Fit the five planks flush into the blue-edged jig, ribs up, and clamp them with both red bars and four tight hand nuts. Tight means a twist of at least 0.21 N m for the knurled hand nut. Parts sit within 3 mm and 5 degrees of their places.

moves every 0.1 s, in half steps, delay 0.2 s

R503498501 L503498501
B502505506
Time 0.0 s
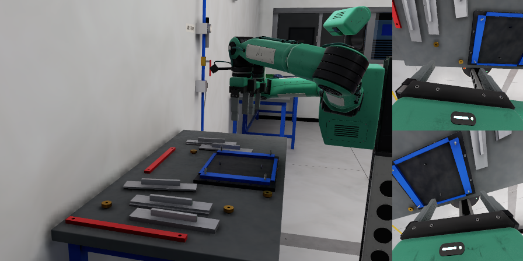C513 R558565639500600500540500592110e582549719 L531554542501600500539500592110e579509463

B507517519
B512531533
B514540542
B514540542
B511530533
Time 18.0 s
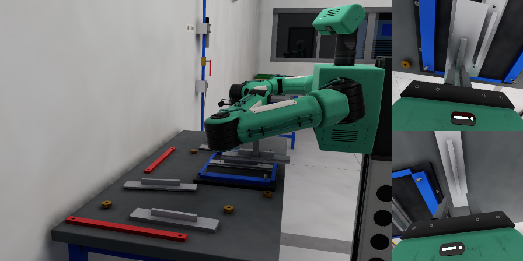C513 R546603677500600499530501596045e610548744 L554600591501600500525500597012e515557507

hold
R503498496
R502498495
hold
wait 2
R490504502 L489498501501500502500
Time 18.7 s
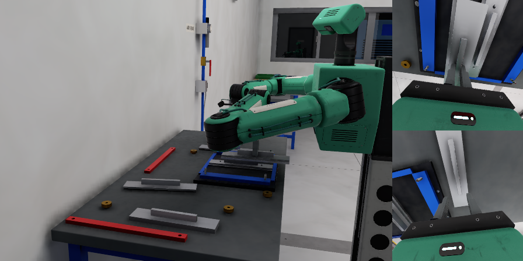C513 R546604676500600499529501596045e610548744 L554601591501600500525500597012e515557507

R476512509503500501500 L476504505
R461524516 L459510512501500502500
R450532521500500500496 L448516516502500504500
R454540519 L446522517
R468544513501500502496 L454528515501500502500
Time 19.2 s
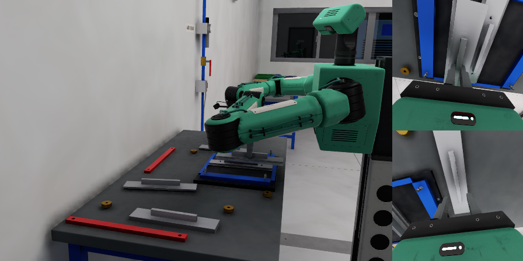C513 R540608679500600500529500596044e607549743 L547603593499600501526500597012e516558506

R485538505 L475528507
R496528502501500502485 L495524503
R502514499 L502516499
R504504498501500502478 L504510498
L504504498
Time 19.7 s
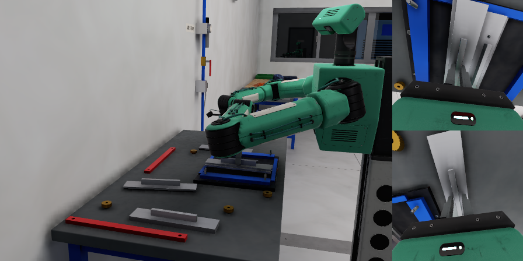C513 R533618682500600500529500596022e604554741 L539612596498600501526500597012e517561506

L504502498
L505498497
L508496498
L506498499
L504502498501500497500
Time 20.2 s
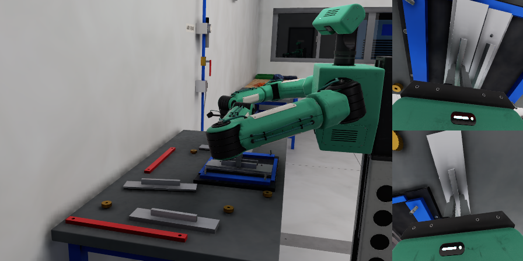C513 R533618682499600500529500596012e604554741 L539614596498600501526500597012e517563505

L504502500500500496500
L504502503498500496500
L502500504
L501496502
L501496502
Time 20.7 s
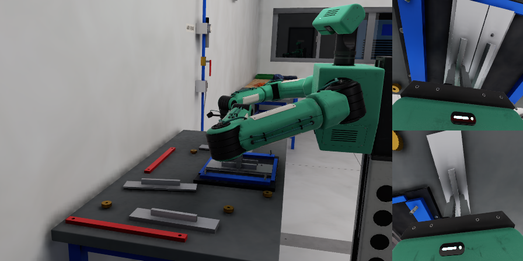C513 R533618682499600500529500596012e604554741 L539615596500600500525500597012e517564506

hold
hold
hold
L502500499502500499518
hold
hold
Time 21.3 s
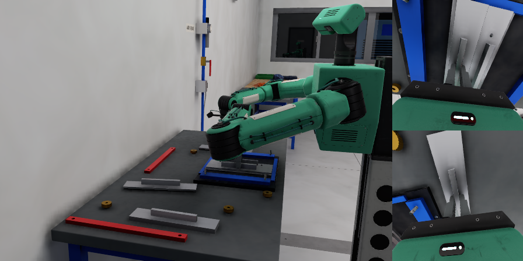C513 R533618682499600500529500596012e604554741 L539615597500600500526500597013e517564507

hold
L501490497
L501474497
L494458492e494470496
L481442483500498500504
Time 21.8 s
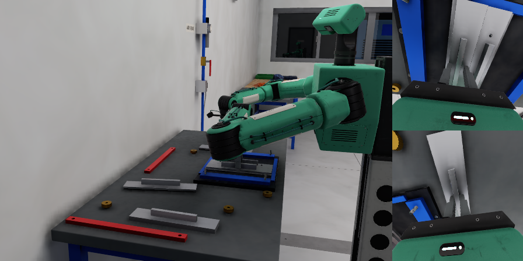C513 R533618682499600500529500596012e604554741 L539614597501600501526499597030e517564506

L459446469500496500500
L437468455500494500500
L421486444500494500500
L417494442500494500500
L417498442499494503504
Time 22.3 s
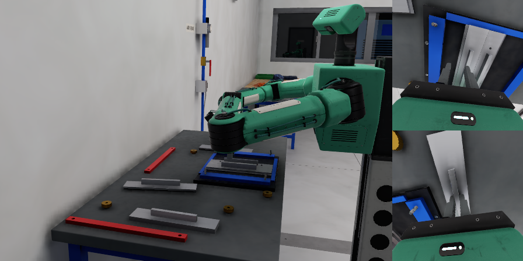C513 R533618682499600500529500596012e604554741 L525603588501600501522499598034e519555494

L417500442499492503500
L417500442500492500500
L417500442500494500500
L417500442499494503504e514484469
L418500444499492503500
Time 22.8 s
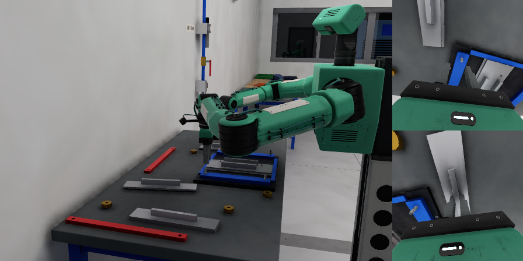C513 R533618682499600500529500596012e604554741 L501603572501600501515499599038e525553481

L421500444501492502500
L427500448501494502500
L442498457498496501503
L460498470498496501500
L477498484
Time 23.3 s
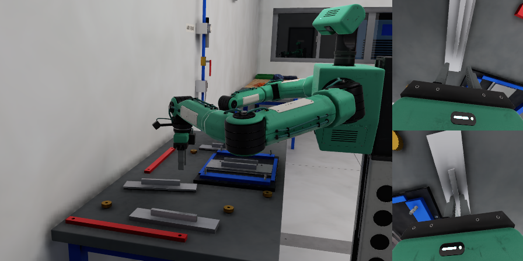C513 R533618682499600500529500596012e604555741 L482604558500600500510500600045e527551476

L490498494
L499498498501500502500
hold
hold
L490506502
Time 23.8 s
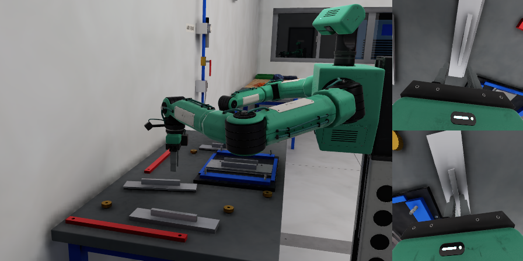C513 R533618682499600500529500596012e604555741 L477604555499600500508500600045e527550476

L477516507
L463526511
L452536511500500500496
L457544512
L468546508500500500496
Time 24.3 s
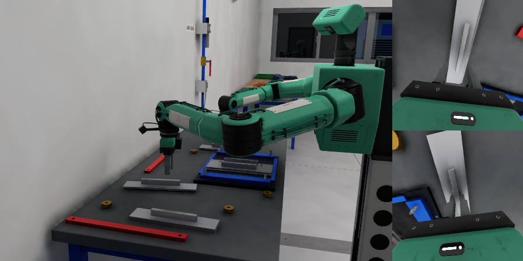C513 R533618682499600500529500596012e604555741 L471609557500600500508500600045e525552479

L484540503e493512519
L496530502
L502514499
hold
hold
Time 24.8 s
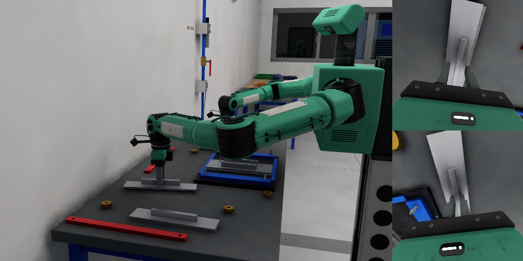C513 R533618682499600500529500596012e604555741 L465620558500600500509500600037e523556486

L502498499500500500485
hold
hold
hold
L502496499500500500478
hold
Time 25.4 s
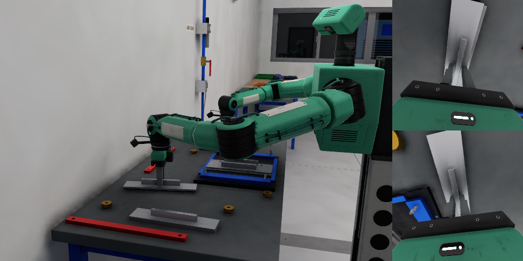C513 R533618682499600500529500596012e604555741 L465620558500600500509500600022e523556486

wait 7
L503494501
hold
hold
hold
L502478499
L504460498
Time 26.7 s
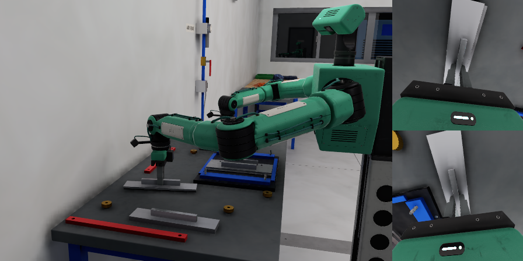C513 R533618682499600500529500596012e604555741 L465620559500600500509500600012e523556486

L504436500
L512418503
L536422521501502502500
L564444538501504502500
L580470548498504501500e494490510
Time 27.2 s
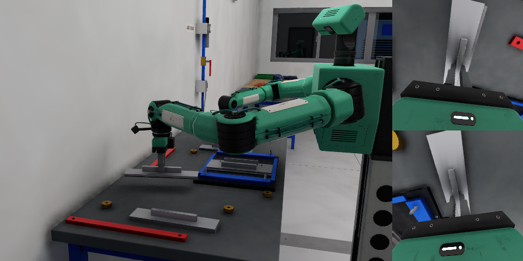C513 R533618682499600500529500596012e604554741 L466606559500600500508500600012e523552485

L586486552499504498500e493494512
Re492492497 L587496554500506500500
L587496554500506500500
L590496555
L590498555502504499500
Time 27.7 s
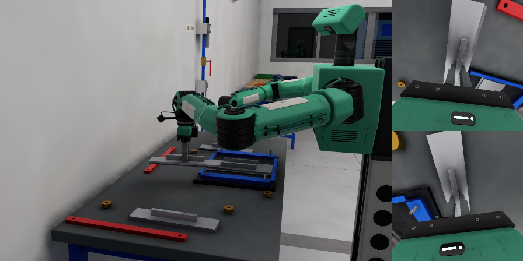C513 R533618682499600500529500596012e604553741 L491601575499600500513500599012e521550487

L589498553500506500500
L589498553500506500500
L589498553500506500500
L587496554
L587496554499504498500
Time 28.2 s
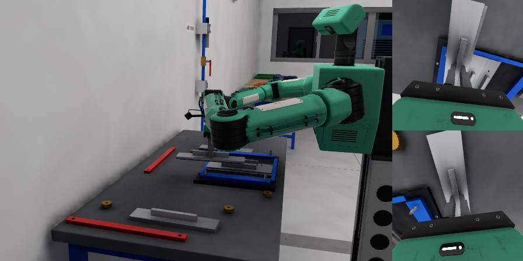C513 R533618682499600500529500596012e604553741 L515601590499600500517500598012e518553497

L589498553499506498500e483508568
L589498553502506499500e486506569
L589496553
L588496551500504500500
L586496552500506500500
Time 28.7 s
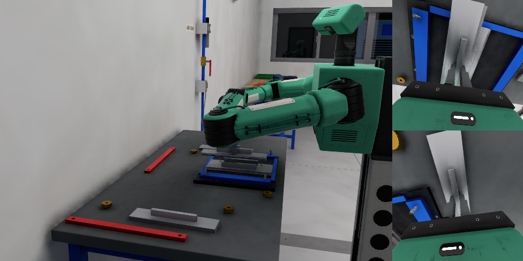C513 R533618682499600500529500596012e604553741 L537601603499600500521500598012e514555512

L580496548500506500500
L572496541
L557496531502504499500
L538496520
L519494509
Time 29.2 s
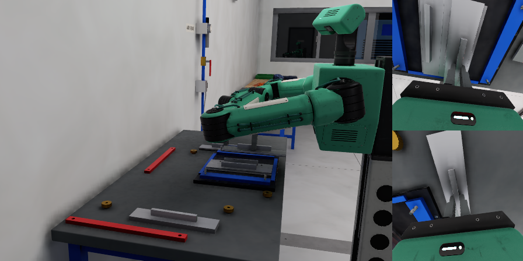C513 R533618682499600500529500596012e604553741 L558602617499600500525501597012e513558535

hold
hold
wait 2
L501496497
L501498497
hold
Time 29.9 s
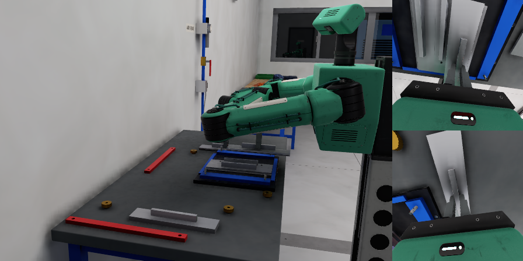C513 R533618682499600500529500596012e604553741 L562602619500600500526500597012e514559540

hold
L501494497
hold
L499494498
L490498502
L477502507
L460506514501500502500
